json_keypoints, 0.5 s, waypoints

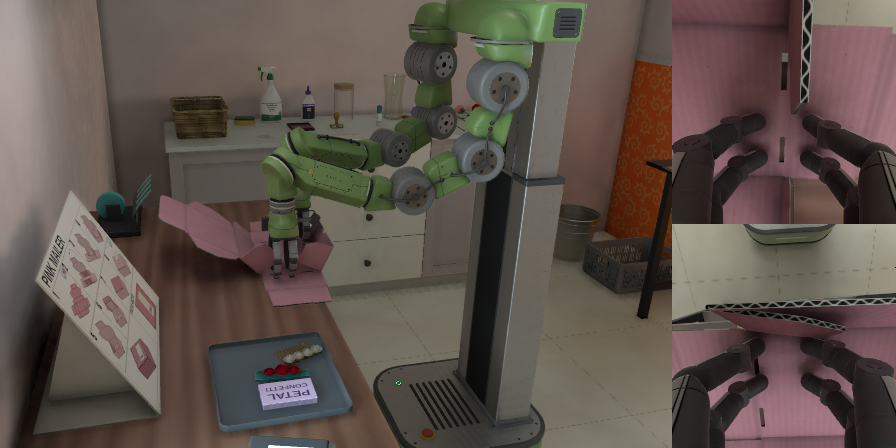R 490 -49 823, 1 0 -100, 3 100 0, 29, tips 19 -23 147, 18 22 146, -18 23 147, -18 -23 146. L 557 126 817, 1 0 -100, 1 100 0, 31, tips 19 23 146, 18 -24 146, -18 -22 146, -18 23 146. Base. Camera 783 1514 1475, -23 -90 -36, -97 24 2
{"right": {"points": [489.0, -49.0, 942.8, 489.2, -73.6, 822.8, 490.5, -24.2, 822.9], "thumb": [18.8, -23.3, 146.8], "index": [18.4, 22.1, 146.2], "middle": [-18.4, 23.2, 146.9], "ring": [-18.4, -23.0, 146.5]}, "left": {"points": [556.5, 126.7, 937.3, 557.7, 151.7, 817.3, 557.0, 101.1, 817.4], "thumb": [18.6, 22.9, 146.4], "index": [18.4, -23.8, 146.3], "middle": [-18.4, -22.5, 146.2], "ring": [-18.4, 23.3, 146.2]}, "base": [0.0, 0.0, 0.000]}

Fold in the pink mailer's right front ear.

{"right": {"points": [518.0, -83.7, 947.5, 517.6, -109.6, 827.5, 519.2, -57.8, 827.5], "thumb": [18.8, -23.5, 146.9], "index": [18.4, 24.4, 146.5], "middle": [-18.4, 23.1, 147.0], "ring": [-18.4, -22.9, 146.5]}, "left": {"points": [551.2, 127.0, 918.5, 551.3, 144.9, 798.5, 550.8, 110.2, 798.4], "thumb": [17.6, 18.8, 146.4], "index": [18.4, -19.0, 147.5], "middle": [-18.4, -22.8, 146.3], "ring": [-18.4, 22.5, 147.3]}, "base": [0.1, 0.0, 0.000]}
